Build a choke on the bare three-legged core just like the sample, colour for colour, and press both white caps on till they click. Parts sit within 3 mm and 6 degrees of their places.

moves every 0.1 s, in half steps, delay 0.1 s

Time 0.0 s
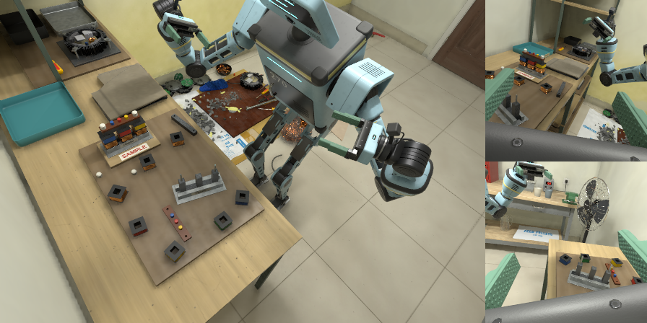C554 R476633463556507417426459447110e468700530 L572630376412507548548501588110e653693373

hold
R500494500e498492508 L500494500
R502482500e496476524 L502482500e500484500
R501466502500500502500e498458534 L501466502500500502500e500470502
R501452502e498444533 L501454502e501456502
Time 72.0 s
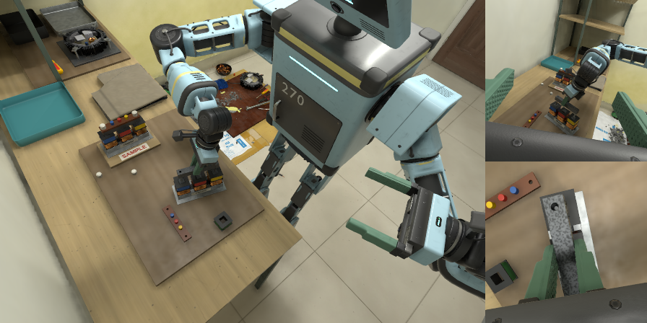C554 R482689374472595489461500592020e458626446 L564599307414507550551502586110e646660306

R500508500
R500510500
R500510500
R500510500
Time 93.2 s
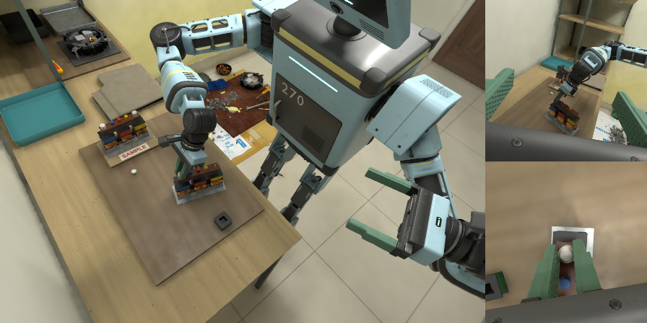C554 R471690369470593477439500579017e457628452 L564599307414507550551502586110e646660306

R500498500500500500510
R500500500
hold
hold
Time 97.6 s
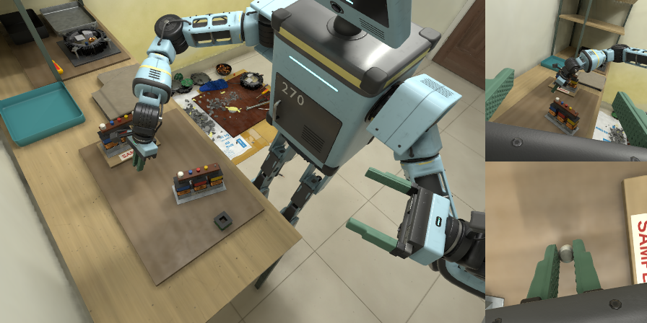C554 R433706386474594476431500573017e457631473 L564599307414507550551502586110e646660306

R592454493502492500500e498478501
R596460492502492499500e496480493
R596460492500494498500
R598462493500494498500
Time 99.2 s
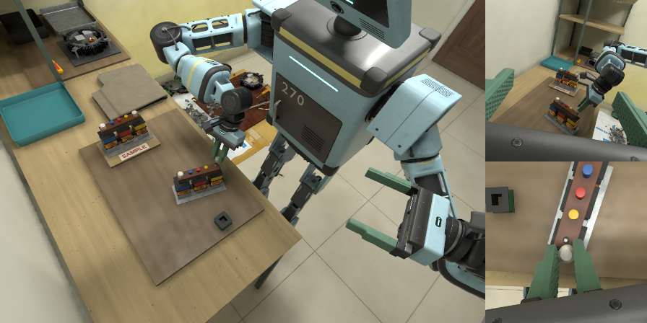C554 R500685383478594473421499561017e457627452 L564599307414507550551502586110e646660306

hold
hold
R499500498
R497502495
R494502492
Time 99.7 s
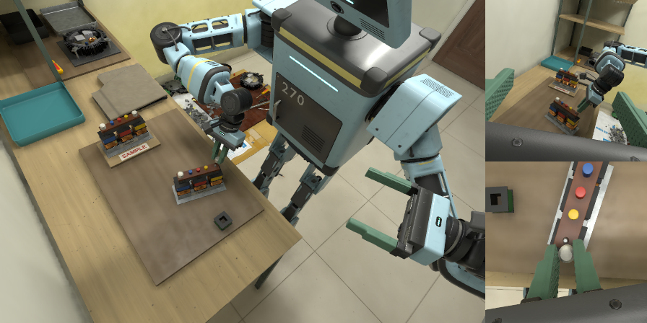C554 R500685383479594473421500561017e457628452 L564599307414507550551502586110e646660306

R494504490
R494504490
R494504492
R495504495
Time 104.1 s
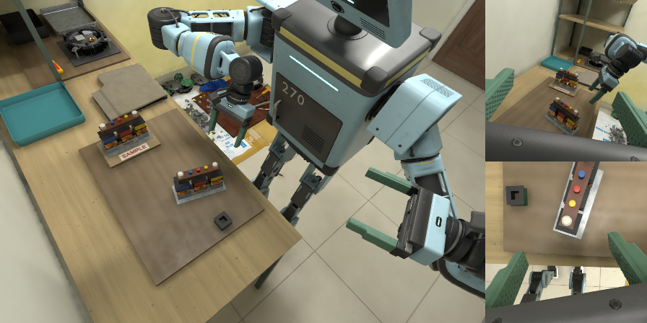C554 R505662389479593471420500560090e456616453 L564599307414507550551502586110e646660306

hold
hold
hold
hold
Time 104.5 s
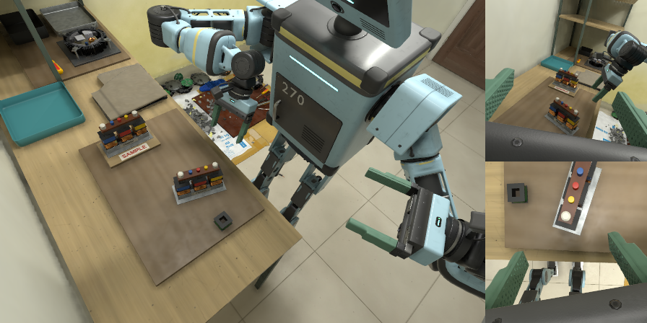C554 R506660390479594472420500560090e456614453 L564599307414507550551502586110e646660306

hold
hold
hold
hold
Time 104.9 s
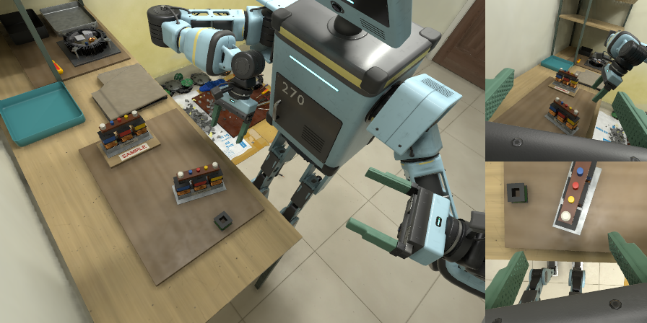C554 R506660390479594472420500560090e456614453 L564599307414507550551502586110e646659306

hold
hold
hold
hold
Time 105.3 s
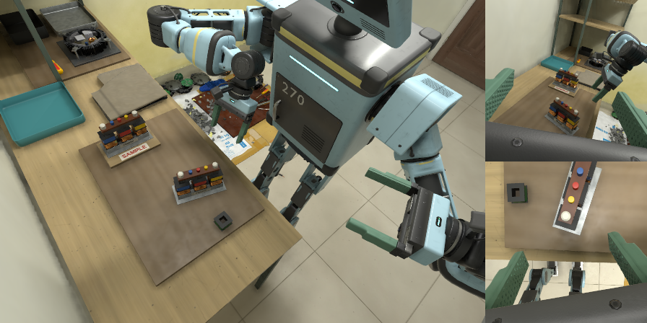C554 R506660390479594472420500560090e456614453 L564599307414507550551502586110e646659306

done
